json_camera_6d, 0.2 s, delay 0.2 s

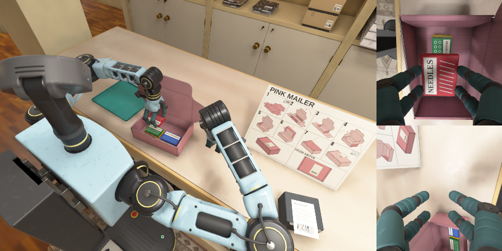R 119 50 746, 22 34 91, -52 84 -19, 29, tips 18 -23 131, 19 23 131, -19 23 131, -19 -23 131. L -145 -30 928, -4 66 75, 45 -66 60, 51, tips 18 34 131, 19 -33 131, -19 -33 131, -19 34 131. Base. Camera 1701, 2 -66 -75
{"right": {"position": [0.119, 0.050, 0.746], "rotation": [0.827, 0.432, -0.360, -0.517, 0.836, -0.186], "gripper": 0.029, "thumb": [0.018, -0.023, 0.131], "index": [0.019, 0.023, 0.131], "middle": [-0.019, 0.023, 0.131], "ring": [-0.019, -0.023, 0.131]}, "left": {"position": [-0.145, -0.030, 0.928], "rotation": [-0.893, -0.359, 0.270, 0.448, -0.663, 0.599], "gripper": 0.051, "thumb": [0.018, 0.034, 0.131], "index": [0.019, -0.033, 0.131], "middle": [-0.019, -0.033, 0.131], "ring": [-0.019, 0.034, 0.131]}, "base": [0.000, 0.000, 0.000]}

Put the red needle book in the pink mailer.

{"right": {"position": [0.120, 0.050, 0.745], "rotation": [0.828, 0.432, -0.358, -0.517, 0.836, -0.186], "gripper": 0.030, "thumb": [0.018, -0.023, 0.131], "index": [0.019, 0.023, 0.131], "middle": [-0.019, 0.023, 0.131], "ring": [-0.019, -0.023, 0.131]}, "left": {"position": [-0.077, 0.000, 0.919], "rotation": [-0.894, -0.351, 0.280, 0.448, -0.667, 0.595], "gripper": 0.036, "thumb": [0.018, 0.024, 0.129], "index": [0.019, -0.016, 0.127], "middle": [-0.019, -0.016, 0.127], "ring": [-0.019, 0.017, 0.127]}, "base": [0.000, 0.000, 0.000]}
